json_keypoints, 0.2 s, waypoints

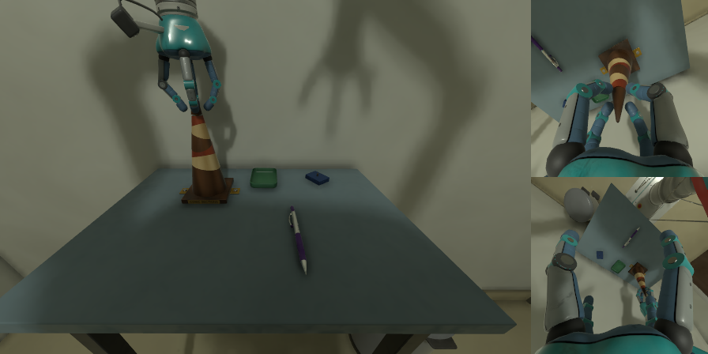R 408 -97 431, 0 0 -100, 0 100 0, 126, tips 0 -73 123, 72 0 123, 0 72 123, -72 0 123. L 514 194 200, 0 -1 -100, -41 91 -1, 29, tips 0 21 123, 22 0 123, 0 -21 123, -21 0 123. Base. Camera 168 12 240, 87 11 -48, 13 -99 0
{"right": {"points": [408.0, -97.1, 551.4, 407.8, -170.1, 431.4, 407.7, -24.0, 431.4], "thumb": [0.0, -72.6, 123.2], "index": [72.4, 0.0, 123.3], "middle": [0.0, 72.4, 123.3], "ring": [-72.4, 0.0, 123.3]}, "left": {"points": [514.5, 195.3, 319.5, 504.1, 216.1, 199.3, 524.0, 171.6, 199.8], "thumb": [0.0, 20.9, 123.4], "index": [21.6, 0.0, 122.7], "middle": [0.0, -21.3, 123.3], "ring": [-20.7, 0.0, 123.1]}, "base": [0.0, 0.0, 0.000]}

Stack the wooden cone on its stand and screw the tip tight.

{"right": {"points": [408.0, -97.1, 551.3, 407.9, -170.1, 431.3, 407.8, -24.0, 431.4]}, "left": {"points": [514.5, 195.5, 319.1, 503.9, 216.4, 198.9, 524.0, 171.9, 199.3], "thumb": [0.0, 20.4, 122.9], "index": [21.7, 0.0, 122.7], "middle": [0.0, -21.4, 123.2], "ring": [-20.8, 0.0, 122.9]}}
